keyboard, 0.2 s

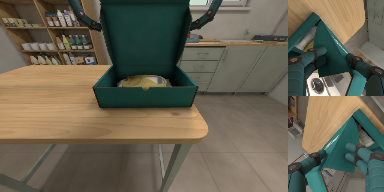R 150 -30 419, -59 79 17, 53 54 -65, 39, tips 0 -29 145, 12 28 146, -12 27 147. L -140 -27 413, 57 80 20, 51 -53 68, 40, tips 0 29 145, 12 -28 147, -12 -28 147. Base. Head 0 34. Camera 217, 0 57 82, 100 0 0

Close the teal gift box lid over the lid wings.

R> f3 s6 i1 x1 L> f3 s6 i1 x1
